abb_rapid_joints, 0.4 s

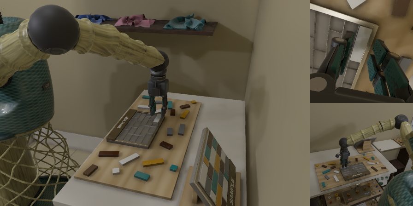R joints 118 23 55 103 -67 -64 -14, 715 -10 70, -1 0 -100, 99 -16 -1, 36. Torso joints 587. Base. Camera 835 -987 617, -12 88 -46, 99 13 -2
MoveAbsJ [118.3,23.1,55.3,103.0,-66.8,-64.0,-14.4], vmax, fine, tool0;
g_MoveTo 35.8;
Set_torso [587.2];
Set_base [0.0,0.0,0.0];

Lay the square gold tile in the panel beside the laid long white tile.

MoveAbsJ [113.7,15.7,59.5,90.8,-65.1,-68.0,-27.8], vmax, fine, tool0;
